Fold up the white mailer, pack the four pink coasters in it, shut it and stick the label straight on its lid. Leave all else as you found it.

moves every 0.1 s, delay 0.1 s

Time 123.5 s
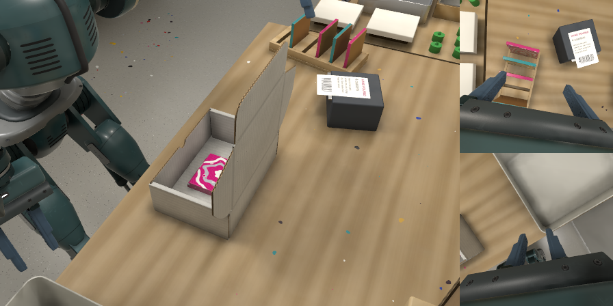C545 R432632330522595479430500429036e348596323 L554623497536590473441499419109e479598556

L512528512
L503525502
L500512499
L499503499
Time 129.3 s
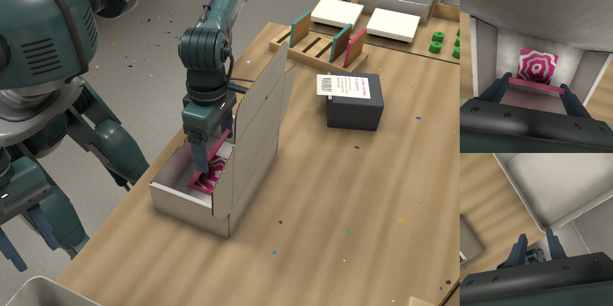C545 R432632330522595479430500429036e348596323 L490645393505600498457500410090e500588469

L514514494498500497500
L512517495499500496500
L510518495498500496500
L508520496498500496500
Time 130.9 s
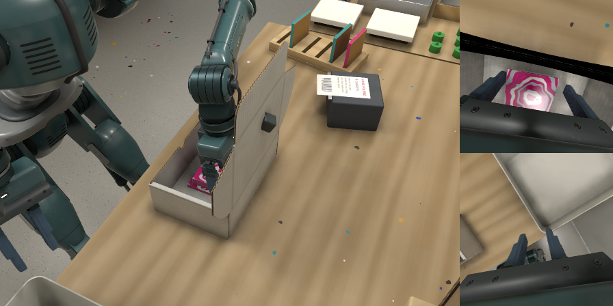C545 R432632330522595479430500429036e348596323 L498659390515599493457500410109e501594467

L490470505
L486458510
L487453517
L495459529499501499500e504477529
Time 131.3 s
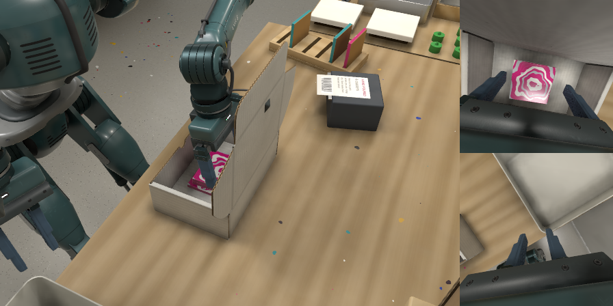C545 R432632330522595479430500429036e348596323 L494648392515599492457500410109e501588470

L505469541498501498500e506480543
L515478551498502497500
L520485557499502497500
L523487560499502497500
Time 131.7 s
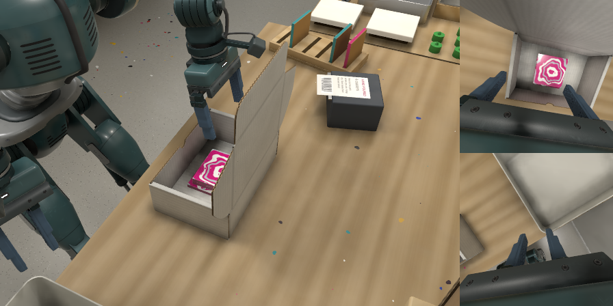C545 R432632330522595479430500429036e348596323 L496633409519598489455499411109e503580488

L524487561498503497500
L525488560498503497500e489507568
L528489558499503497500e484509563
L534491552499503497500e482513554
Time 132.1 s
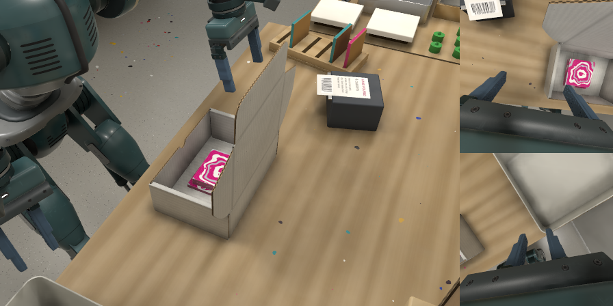C545 R432632330522595479430501429036e348596323 L506627435523596485452498413109e501582518

L541494548498502496500e480515548
L548496542498502496500
L553498537498503496500
L556499535499503496500
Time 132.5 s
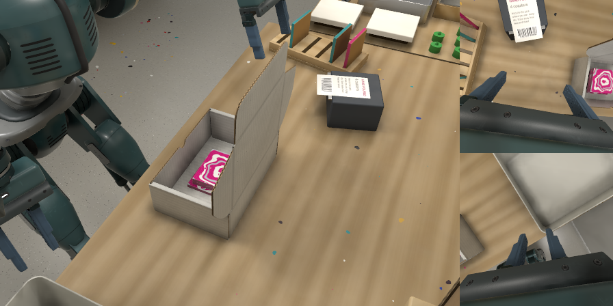C545 R432632330522595479430500429036e348596323 L523624457528594481448498415109e492589539

L556499536499502496500
L556498536498502496500
L556498535498503496500
L556498535498503495500e501500499
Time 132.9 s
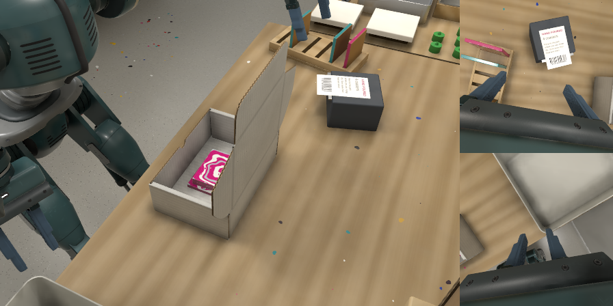C545 R432632330522595479430500429036e348596323 L547623473532592477444499417109e489593545

L555499534498502495500e504499495
L549505530498502496500e506500492
L541513524499502497500
L524522514
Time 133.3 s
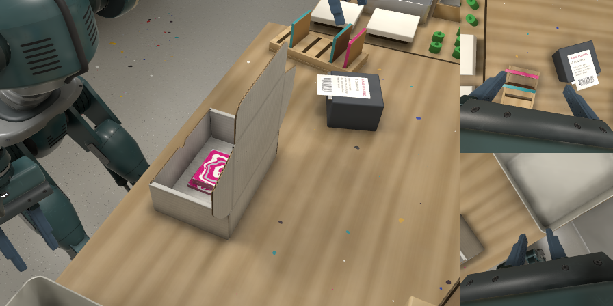C545 R432632330522595479430500429036e348596323 L570624488536589473441499419109e490593543

L509529504500500498500
L501521499
hold
hold
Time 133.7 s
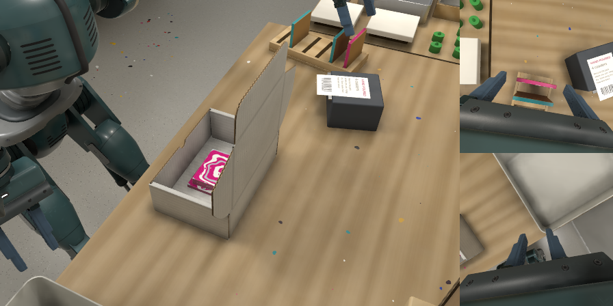C545 R432632330522595479430500429036e348596323 L577634492537588472440500420109e491596543

hold
hold
hold
L500514498500499500500
L500527497
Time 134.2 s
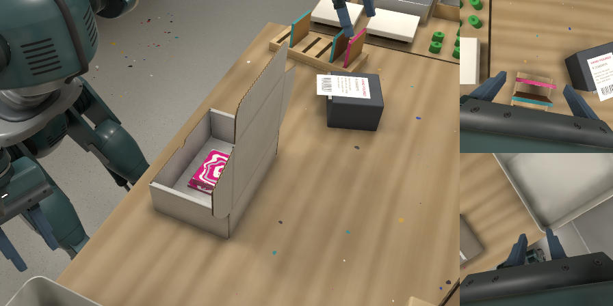C545 R432632330522595479430500429036e348596323 L577634491538588472440500420109e491596543

L500530498500499501500
L500525499
L499514499
L499505500
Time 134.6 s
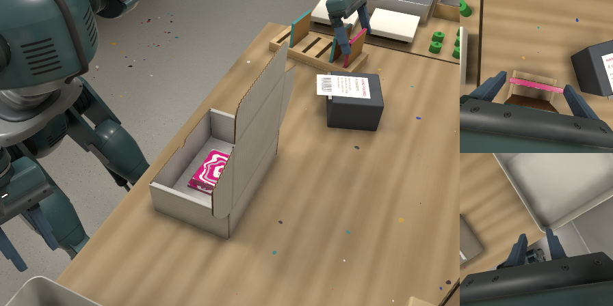C545 R432632330522595479430500429036e348596323 L577646491537589473441500419109e491599543

hold
hold
L501500500500500500460
L501500500500500500460
L500500500500500500460
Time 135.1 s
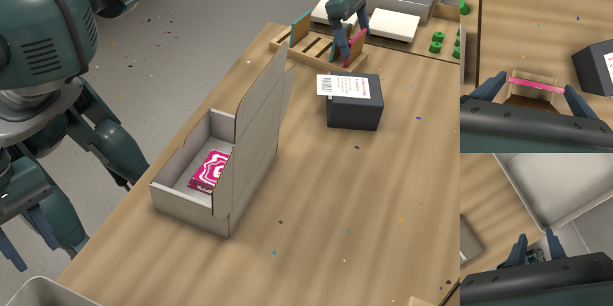C545 R432632330522595479430500429036e348596323 L577646491538589473441500419106e491600543

L499500500500500500460
L500500500500500500460
L500500500500500500490
L500500500500500500490
L500500500500500500490
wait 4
L500488500500500500505
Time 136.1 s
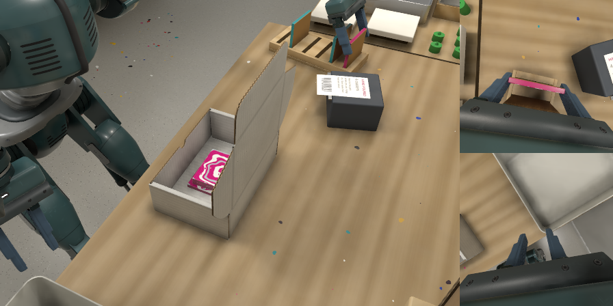C545 R432632330522595479430500429036e348596323 L577646491538589472441500419090e491600543

L500474500
L500459499e501487497
L498451498e501483496
L490453493501499501500
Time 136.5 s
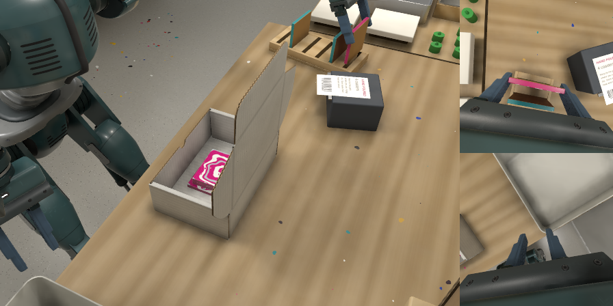C545 R432632330522595479430500429036e348596323 L577636491537589472441500419090e491597542

L479462487501499502500
L466478479502498503500
L455492472502498504500
L448501468502498505500
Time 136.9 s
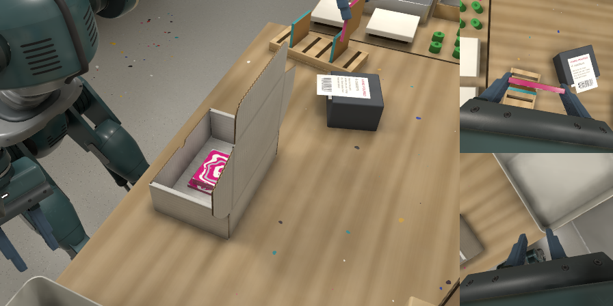C545 R432632330522595479430500429036e348596323 L568620485536590475443500418090e491592542

L445504467502498506500
L443505465503498506500e502494496
L443506465503498506500e504490492
L443506465503498506500
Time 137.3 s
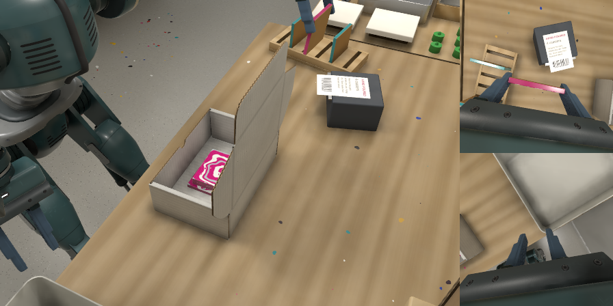C545 R432632330522595479430500429036e348596323 L544621471530593480446499416090e490591543

L443506465503497506500
L446505462503497506500
L451505459503498506500
L458504454502498506500e517485456
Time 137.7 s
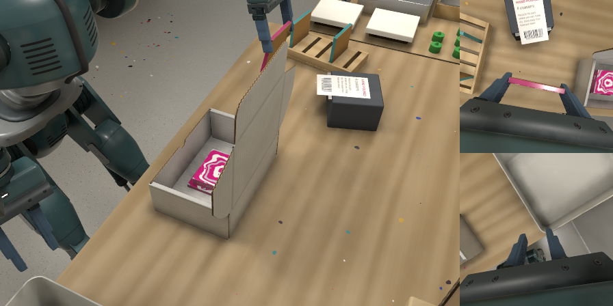C545 R432632330522595479430500429036e348596323 L520623455523596486450500414090e494587535

L464503449502498506500e515481448
L470502444503498505500
L475501441503498505500
L477501439502497505500
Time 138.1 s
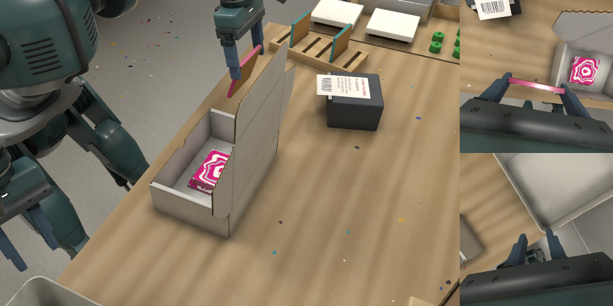C545 R432632330522595479430500429036e348596323 L504625433516598491452500412090e501580512

L478501439502497505500
L479501440502498505500e491494436
L481504443502498504500
L486517458501499503500
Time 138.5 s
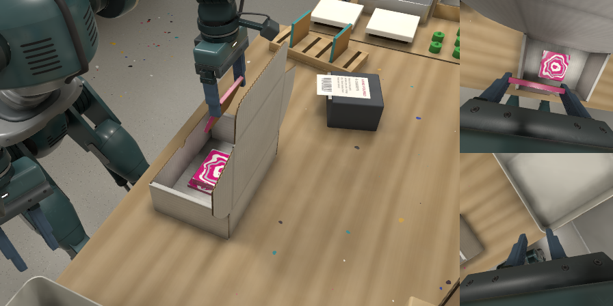C545 R432632330522595479430500429036e348596323 L495625406508600496456500410090e501577482

L492531476
L498534490500500501500
L500530498
L502522500
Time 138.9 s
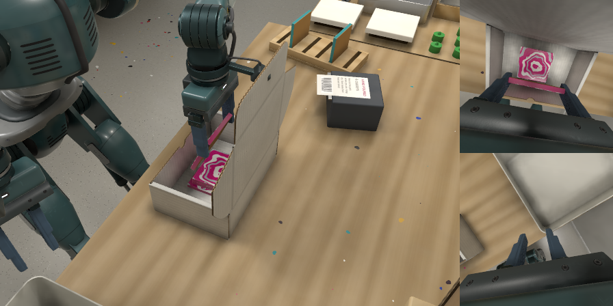C545 R432632330522595479430500429036e348596323 L490636393504600498457500410090e499582469

L504514500499500499500
L508510497499500498500
L512511494499500497500e500503499
L514515494498500497500e500504497
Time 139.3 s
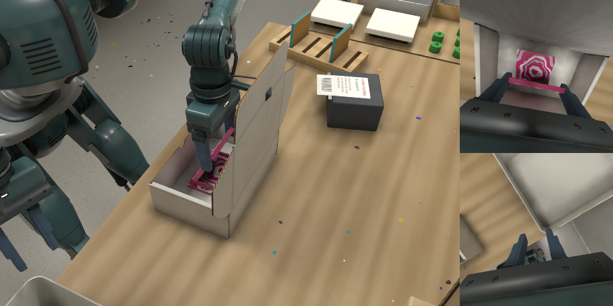C545 R432632330522595479430500429036e348596323 L492643393506600497457500410090e500586469

L513517495498500496500
L510518496499500496500
L508519496498500496500
L506520497498500496500
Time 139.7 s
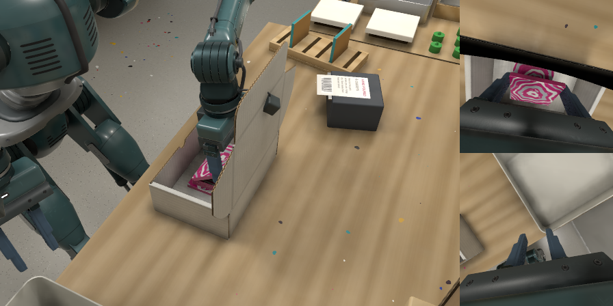C545 R432632330522595479430500429036e348596323 L497650390511599495457500410090e500588467

L503519499499500496500
L501512499
hold
L500502500499500500500
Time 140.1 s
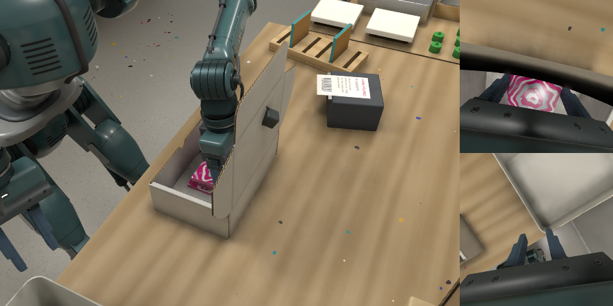C545 R432632330522595479430500429036e348596323 L499657390515599493458501409090e500591467

hold
hold
R508495505502506501500 L500503500499500500520
R517490510505511501500 L499500500
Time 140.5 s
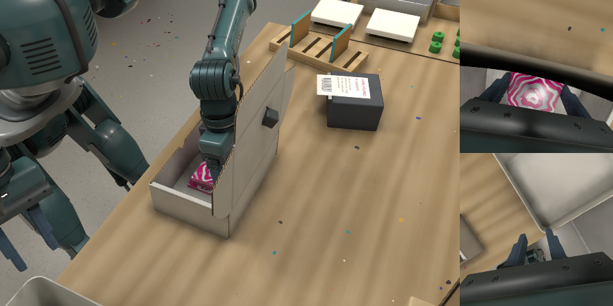C545 R432632330522595479430500429036e348596323 L499657390516599493458500409090e500591467

R523486513507515501500 L495489503500500501500
R525484515509517502500 L489473507e500483508
R528481518510519502500 L484457510499502500500e499474512
R531479519510521502500 L484450514499506500500e499472516
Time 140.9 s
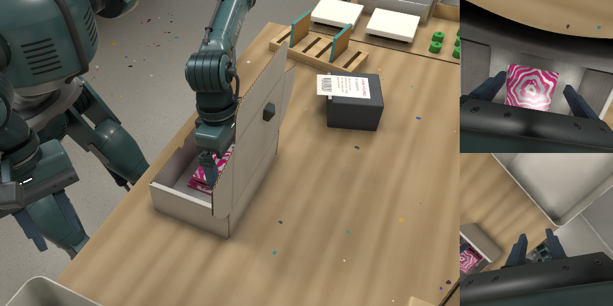C545 R441626336516598485416505445036e362590321 L496651391515599493457500410110e500588468

R534479521511523502500 L493453521499516500500
R535479521511523502500 L506459527499526500500
R534479521511522502500 L515465530499533500500
R535478521512523502500e536484511 L518466532498537500500
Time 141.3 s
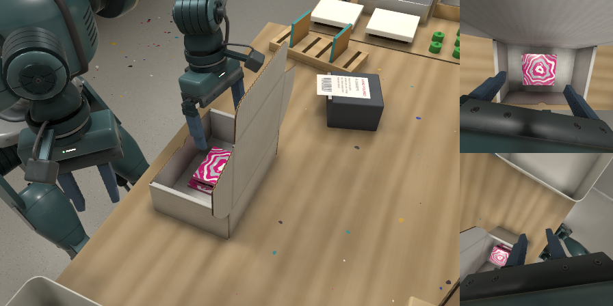C545 R455617345509600497403508477036e381582322 L494631400514598487438499422110e501579480

R535479519511522502500e534484513 L519467533498538500500
R536481516510521502500 L519467533498539500500
R536485510510520502500 L519467533499539500500
R537488503509518502500 L521468532499538500500
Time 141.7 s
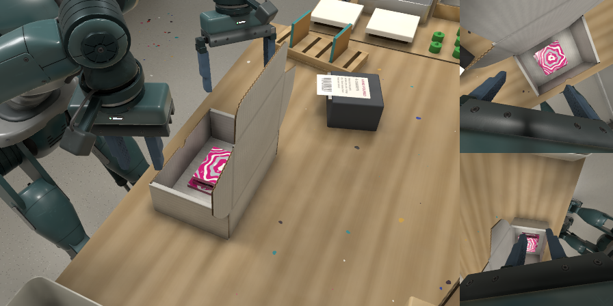C545 R470607353507599511401505512036e397575328 L502616414504597478405497468110e503580499

R536492495507515501500 L526474523498535500500
R534497490506512500500 L533480511498532499500
R529502488505510500500 L541489496499527499500e501497479
R523505489503507500500 L544498486500521499500e500496469
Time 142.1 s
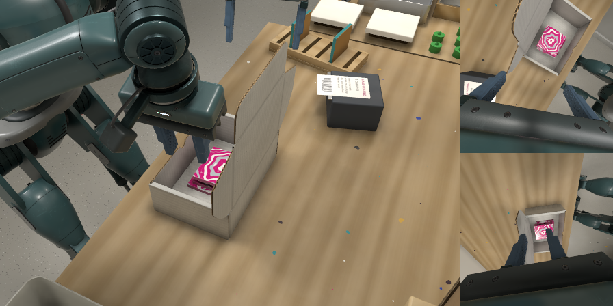C545 R486603353508597521406500535036e410574335 L513604425492597476402497521110e503581505

R515508492502504500500 L531508487500513499500
R508509496501502500500 L515514493500506499500
R503506498 L505510497500502499500
hold
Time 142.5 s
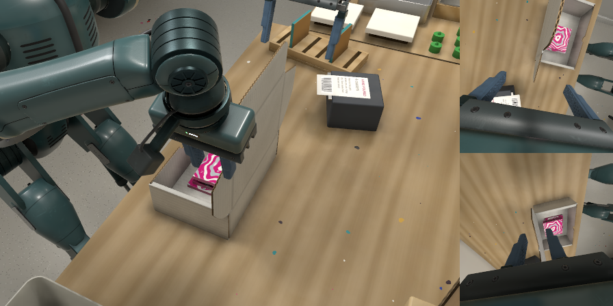C545 R493607349509596525409497542036e416576338 L527606420486596478410497542110e504582495

L500501499
hold
R500500500
hold
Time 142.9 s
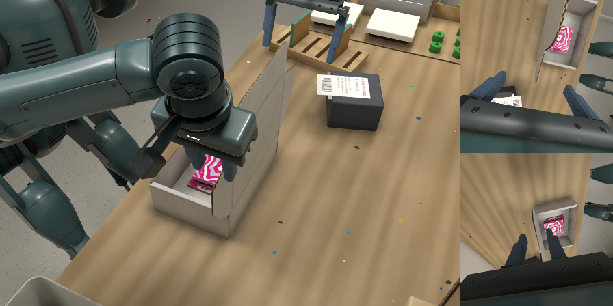C545 R493607349509597524409498542036e416577338 L527607420487597478410497543110e504582495

R499500500
hold
hold
hold
R502509501500501500488 L499509497500500500460
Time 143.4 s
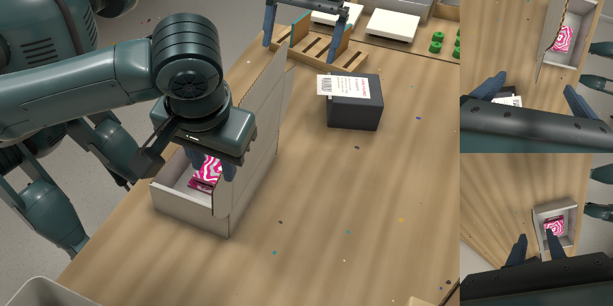C545 R493607349509597524409498542036e416577338 L527607420487597478410497543110e504582495

R505519502 L497519494500501500460
R505524504 L497524494500501500460
R503523505 L497523495500500500460
R501517504 L498517496500500500460
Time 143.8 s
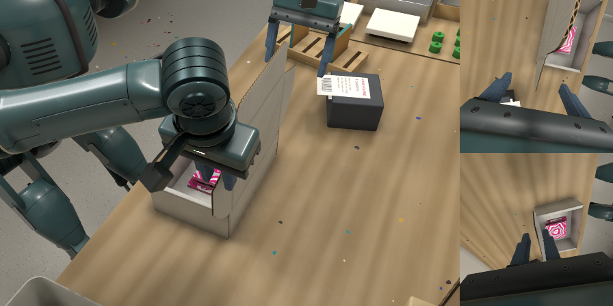C545 R495615350509597524410498543024e416580337 L526615418487597478410497543086e505585495

R501512503 L498511497500500500460
L499505498499500500460
L500501500500500500460
hold
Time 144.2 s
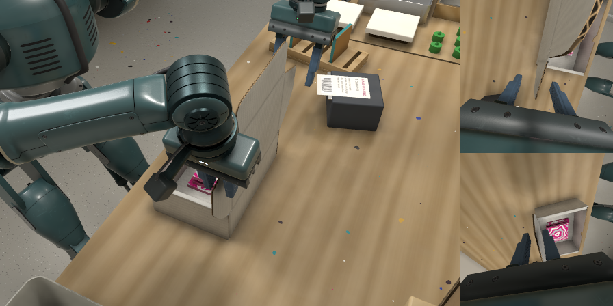C545 R495619351509597524410498543024e416582336 L525619417487596477410498543050e505588495

R500500500 L499500500500500500500
hold
hold
R500500500500500500476 L500500500500500500476
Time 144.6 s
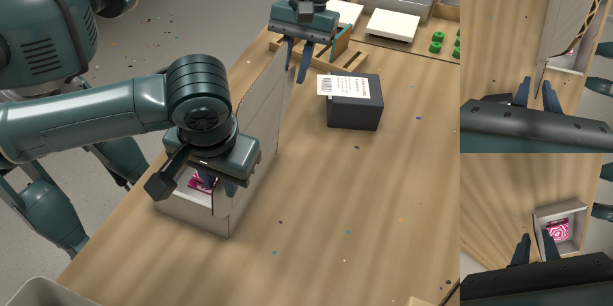C545 R495619351509597524410498543024e416582336 L525619417487597478410498543024e505588495

hold
hold
hold
hold
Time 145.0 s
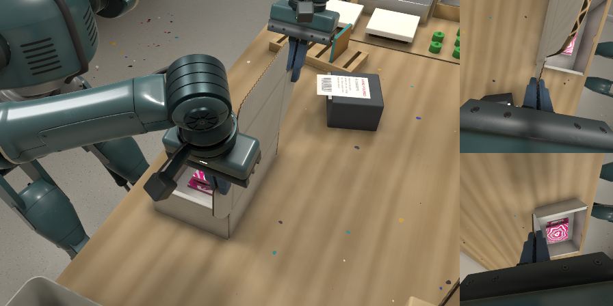C545 R495619351509597524410498543003e416582336 L525619417486597478410497543003e505588495

hold
hold
hold
R498500502500508500505 L498500501500491499505
R495500503500518501500e487494493 L495500502500480499500e498496513
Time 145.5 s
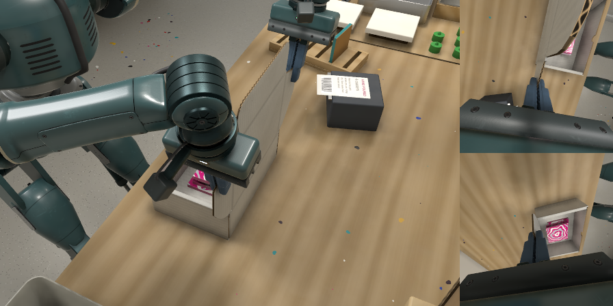C545 R495619351510597524410498544002e416582336 L525619417486597478409497542002e505588495

R492500506499528501500 L491499502500471499500e498493517
R491500509499536501500 L488499501500464500500
R491500512499542501500 L486499499500457500500
R493500515499546501500 L485499496501453499500
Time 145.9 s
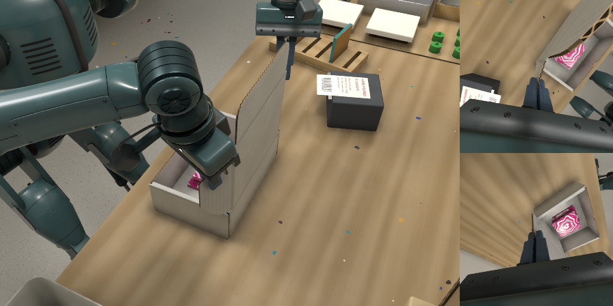C545 R491619354519597516440498580003e409579332 L520619418499597475400497495003e505586501

R495500516499548501500 L485499494501452499500e497486494
R498500517499548501500 L486499491501453500500e496483486
R501500516499546502500 L488499489501454500500e495482479
R503500515499543501500 L490500489500457499500
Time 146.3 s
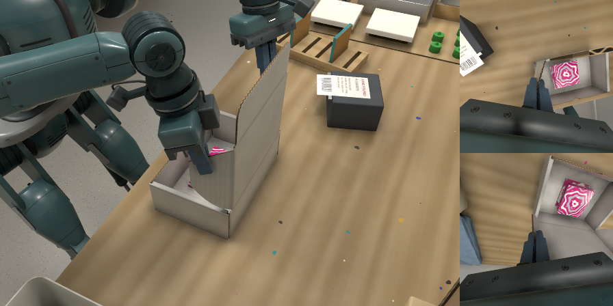C545 R489619361524597499508499600003e405572333 L514619415515597483428499431003e503581499

R503501514499538499500e512482517 L491500490499462498500
R501502512498530496500 L492501492497470496500
R496505509497518492500 L491504497495482492500
R491508507495506489500 L489507503494494489500
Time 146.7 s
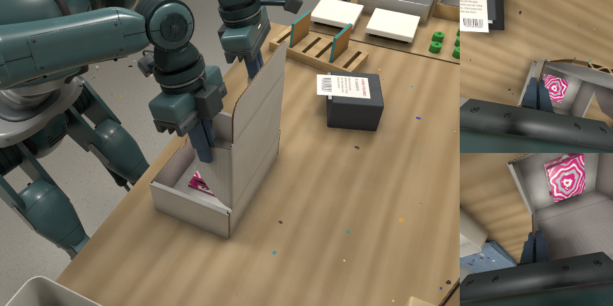C545 R490619366525596484556500583003e410565340 L510620411527596491472499404002e502575490

R487511505494499487500 L487510507493502487500
R485514505493496485500 L485514508493504485500
R485517506493496486500 L485516508493503484500
R486519505494497488500 L486518508493503483500
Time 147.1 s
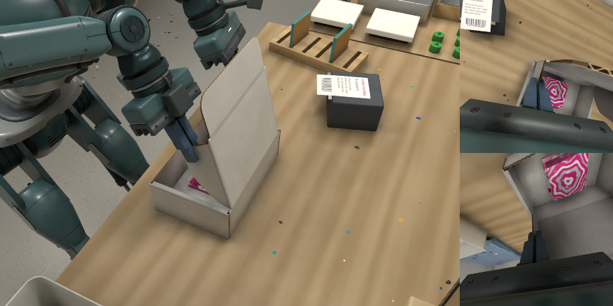C545 R484623369546585475554496584003e402563337 L504623414549585480470495405003e502575495

R488519504495497491500 L488518507494504484500
R490518503496496493500e495504496 L490517506496504485500e500501494
R493513501496497494500 L493513504497503489500
R496508501497497496500 L495508503499502493500
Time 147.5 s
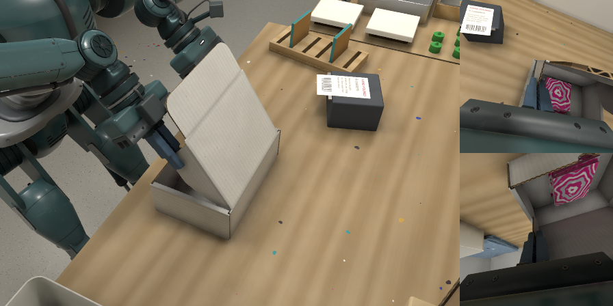C545 R478630372559575471549495587003e398564334 L499629417567568470464495407003e502575495

R498504500 L497504501500501497500
L499502500
R501501499500500500500
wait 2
R501501499500500500517
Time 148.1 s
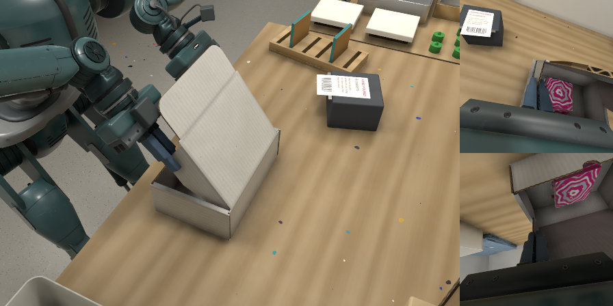C545 R477631372562573471547496588003e398564334 L498630418570564469463495407002e502576494

hold
hold
hold
R499498500
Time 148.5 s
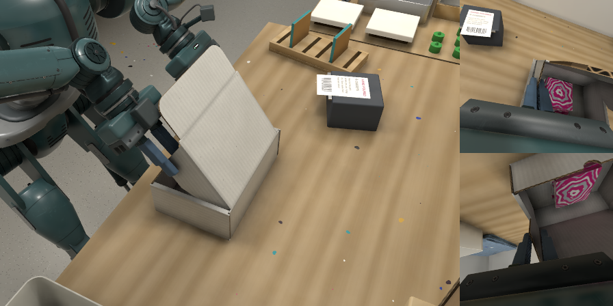C545 R477631372561573471547496588020e398565334 L498630418570564469463495407002e502576494

R490489504
R480480504
R474479487
R472481469500501501500e446507484
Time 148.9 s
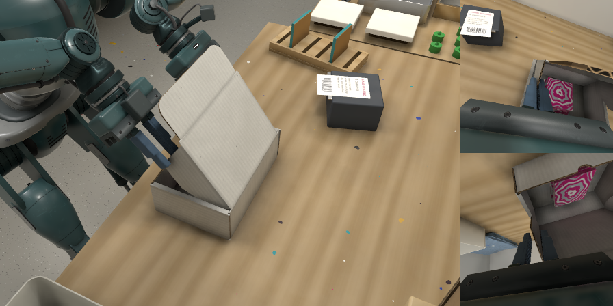C545 R473627373562573471547496588020e394563333 L498630418570564469463495407002e502576494

R477478466502500506500e450506489
R486470476505498513500
R495459492508497520500
R500451507510497525500
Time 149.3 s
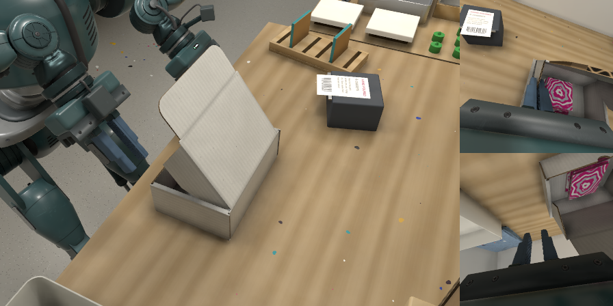C545 R463616360555579474547497588020e374565329 L498630418570564469463495407002e502576494

R506454522509497523500
R511464533508497518500
R518481543505498511500e540477529
R525495552
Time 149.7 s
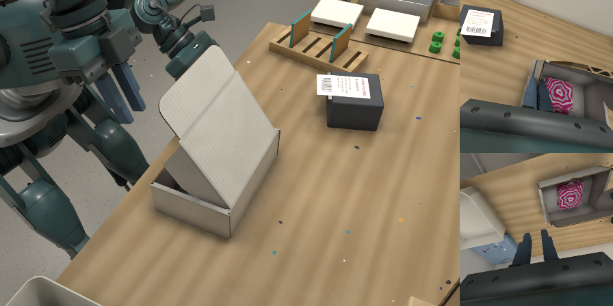C545 R465596368527595487544500590020e386554337 L498630418570564469463495407002e502576494

R526504551
R523508543
R516513525
R508517509500500499500
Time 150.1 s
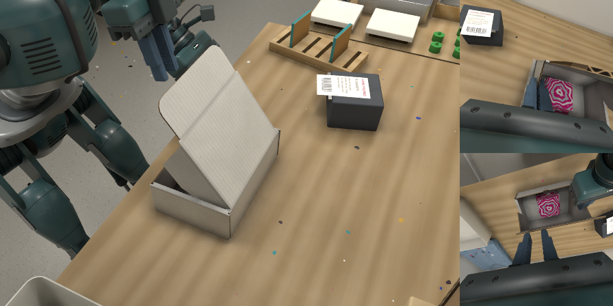C545 R475596390524597489543500590020e402547350 L498630418570564469463495407002e502576494

R500517501498500495500
R495513502496500491500
R496508502497500493500
R499505500
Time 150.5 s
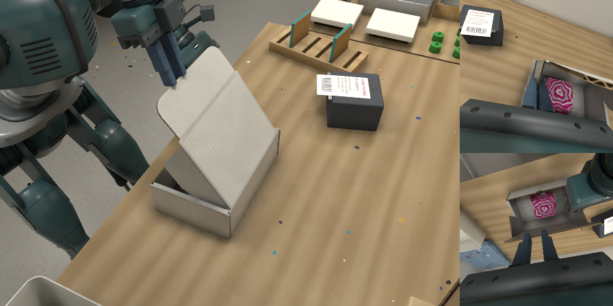C545 R476602393531594485543500590020e403547351 L498631418570564469463495407002e502576494

hold
hold
L501501499500500500528
hold
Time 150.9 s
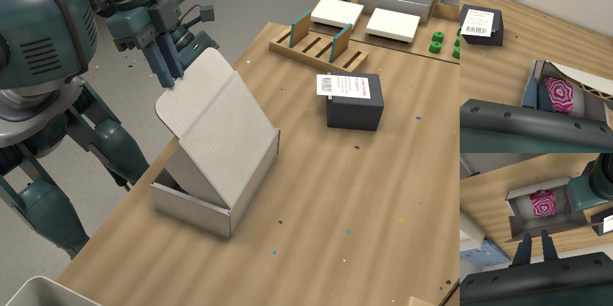C545 R475603393533593485543500590020e402547351 L498631418570564469463495407002e502576494

hold
L500500500
hold
hold
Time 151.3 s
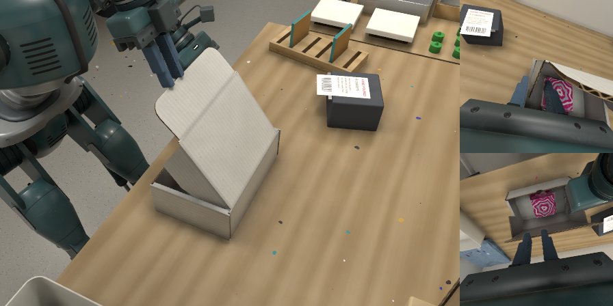C545 R475603393532593485543500590020e402547351 L498631417570564469463495407030e502576494

L497497503
L490488508
L494483517500501501500
L513486529
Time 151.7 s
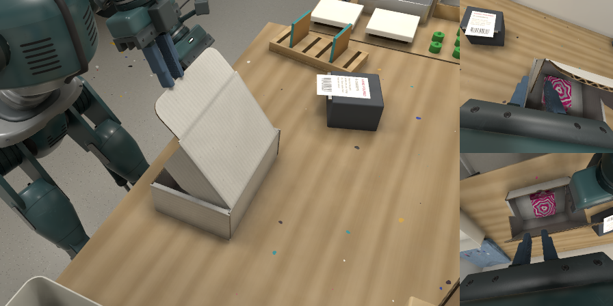C545 R475603393532593485543500590020e402547351 L495627420570564468462495407030e501574494

L530492533502500504500e496507560
L537499524504501509500e493510553
L537504509506502516500
L534509495509502524500
